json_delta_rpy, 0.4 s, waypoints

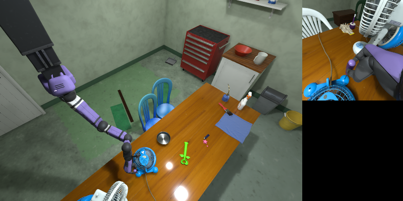R 633 80 962, 32 29 -90, 38 -91 -16, 1, tips 16 31 121, 16 63 122, 7 32 70, -8 28 64, -17 31 56. Base. Camera 967 -40 2238, -48 44 -76, 68 73 0

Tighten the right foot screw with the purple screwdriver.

{"arm": {"position": {"x": -4.0, "y": 2.5, "z": -9.4}, "rotation": {"roll": -1.4, "pitch": 2.9, "yaw": -20.7}, "grip": 0.00, "thumb": {"thumb_x": 5.3, "thumb_y": 36.9, "thumb_z": -20.0}, "index": {"index_x": 7.6, "index_y": -40.4, "index_z": -19.1}, "middle": {"middle_x": 0.0, "middle_y": -0.8, "middle_z": 0.4}, "ring": {"ring_x": -0.2, "ring_y": 0.1, "ring_z": -1.1}, "little": {"little_x": 0.5, "little_y": 0.0, "little_z": 0.8}}, "base": {"forward": 0.0, "left": 0.3, "turn_left": 0.0}}
